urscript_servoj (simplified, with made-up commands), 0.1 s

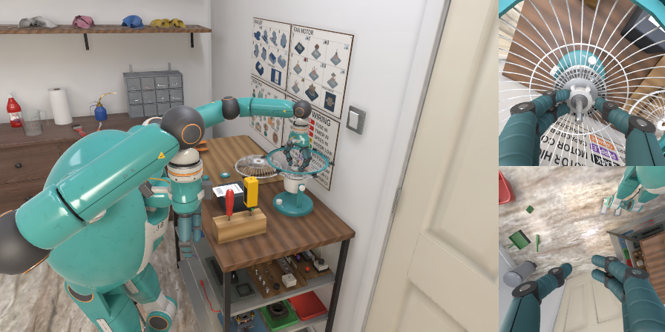R joints 115 96 -63 105 119 -116 -59, 362 -360 387, 0 -1 -100, -20 98 -1, 28, tips 0 -23 146, 12 22 147, -12 22 146. L joints 92 75 -68 69 -84 96 165, 551 428 199, 0 1 -100, -86 51 1, 34, tips 0 27 145, 12 -25 146, -12 -24 146. Torso joints 463. Base. Camera 548 -872 821, -13 89 -44, 99 16 3
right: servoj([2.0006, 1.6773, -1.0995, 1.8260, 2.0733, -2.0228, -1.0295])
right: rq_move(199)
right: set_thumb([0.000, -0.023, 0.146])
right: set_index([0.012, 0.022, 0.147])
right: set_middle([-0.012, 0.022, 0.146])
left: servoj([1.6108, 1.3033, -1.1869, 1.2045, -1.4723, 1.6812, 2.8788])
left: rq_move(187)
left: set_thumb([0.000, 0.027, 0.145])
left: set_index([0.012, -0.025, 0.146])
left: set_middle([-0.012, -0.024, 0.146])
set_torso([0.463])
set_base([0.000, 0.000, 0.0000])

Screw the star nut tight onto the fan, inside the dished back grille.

right: servoj([1.9998, 1.6777, -1.0999, 1.8254, 2.0728, -2.0224, -1.0311])
right: set_index([0.012, 0.023, 0.147])
left: servoj([1.6087, 1.3023, -1.1868, 1.2055, -1.4715, 1.6780, 2.8791])
left: rq_move(217)
left: set_thumb([0.000, -0.001, 0.135])
left: set_index([0.012, -0.002, 0.137])
left: set_middle([-0.012, -0.002, 0.138])
